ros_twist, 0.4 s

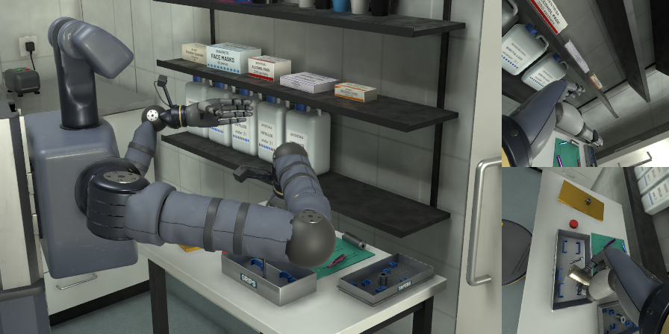R 438 -65 902, -8 -24 -97, 22 94 -25, 13, tips 15 27 124, 15 66 126, 7 44 65, -10 41 58, -21 41 53. L 500 349 1108, 49 -86 9, -87 -50 0, 96, tips 15 12 123, 21 -106 124, 4 -106 125, -13 -107 122, -28 -104 102. Camera -145 -1388 1589, 35 88 -33, 93 -37 -2

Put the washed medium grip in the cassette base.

right_twist: {linear: {x: 0.030, y: -0.068, z: 0.009}, angular: {x: -0.11, y: -0.04, z: 0.99}}
right_gripper: {position: 0.000}
right_thumb: {thumb_x: 0.000, thumb_y: 0.000, thumb_z: 0.000}
right_index: {index_x: 0.000, index_y: 0.000, index_z: 0.000}
right_middle: {middle_x: 0.000, middle_y: 0.003, middle_z: -0.005}
right_ring: {ring_x: 0.000, ring_y: 0.003, ring_z: -0.003}
right_little: {little_x: -0.001, little_y: 0.003, little_z: -0.005}
left_twist: {linear: {x: 0.000, y: 0.000, z: 0.000}, angular: {x: 0.00, y: 0.00, z: 0.00}}
left_gripper: {position: 0.096}
left_thumb: {thumb_x: 0.000, thumb_y: 0.000, thumb_z: 0.000}
left_index: {index_x: 0.000, index_y: 0.000, index_z: 0.000}
left_middle: {middle_x: 0.000, middle_y: 0.000, middle_z: 0.000}
left_ring: {ring_x: 0.000, ring_y: 0.000, ring_z: 0.000}
left_little: {little_x: 0.000, little_y: 0.000, little_z: 0.000}
